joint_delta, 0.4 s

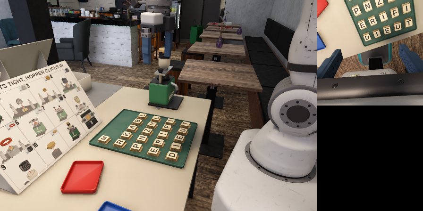R joints 0 -1 117 0 64 1, 441 -1 346, 0 0 -100, -2 -100 0, 100. Torso joints 506. Base. Camera 107 525 500, 47 -75 -46, -84 -54 2

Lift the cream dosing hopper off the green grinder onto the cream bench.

R616574421496504470478
